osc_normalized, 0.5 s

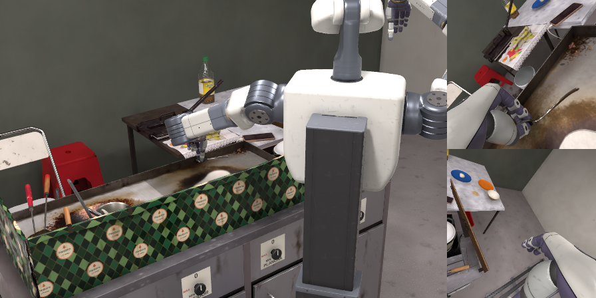R 642 -82 800, 0 0 -100, 100 0 0, 96, tips 15 -12 123, 21 106 124, 4 106 125, -13 107 122, -28 104 102. L 564 618 283, 0 0 -100, -86 -52 0, 0, tips 15 -39 124, 23 -51 126, 6 -52 124, -10 -42 56, -22 -42 51. Base. Camera -1330 -143 1236, 86 30 -41, 31 -95 -4

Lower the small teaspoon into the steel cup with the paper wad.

[0.000, 0.000, 0.000, 0.000, 0.000, 0.000, -1.00, 0.000, 0.000, 0.000, 0.000, 0.000, 0.000, 0.000, 0.000, 0.000, 0.000, 0.000, 0.000, 0.000, 0.000, 0.000, -0.105, 0.001, 0.141, 0.000, 0.000, 0.000, 1.00, 0.000, 0.000, 0.000, 0.000, 0.000, 0.000, 0.000, 0.000, 0.000, 0.000, 0.000, 0.000, 0.000, 0.000, 0.000, 0.000, 0.000, 0.000]
